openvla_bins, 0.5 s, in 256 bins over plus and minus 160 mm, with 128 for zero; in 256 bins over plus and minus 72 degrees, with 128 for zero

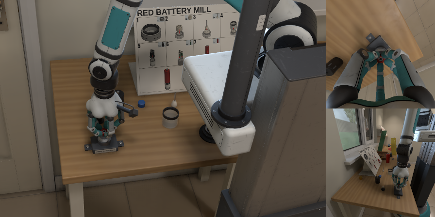R -179 64 1495, -8 73 68, -99 5 -16, 20, tips 0 -17 147, 16 -6 146, 10 15 146, -12 14 146, -17 -6 146. Base. Camera 1149, 8 -73 -68

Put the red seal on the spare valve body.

127 134 134 128 128 128 8 128 128 128 128 128 128 129 129 128 128 128 128 128 128 128 128 128 128
